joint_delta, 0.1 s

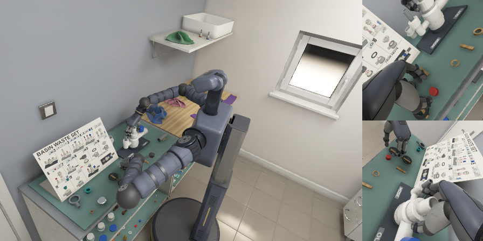R joints 78 37 -91 97 90 -48 -18, 523 -48 151, 0 -1 -100, 28 96 0, 58, tips 15 10 124, 24 83 125, 6 83 125, -10 40 64, -21 39 59. L joints 61 68 -97 131 26 -47 56, 397 189 73, 1 0 -100, -87 50 0, 39, tips 15 -20 124, 24 -74 125, 6 -74 126, -10 -40 66, -21 -39 59. Torso joints 724. Base. Camera -96 983 1131, 23 -79 -57, -92 -37 14

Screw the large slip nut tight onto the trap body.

R483476532436613438284484t500511500i500489500m500489500r500500501l501500500 L500500500501500500500501t500500500i501500500m500500500r500500500l500500500
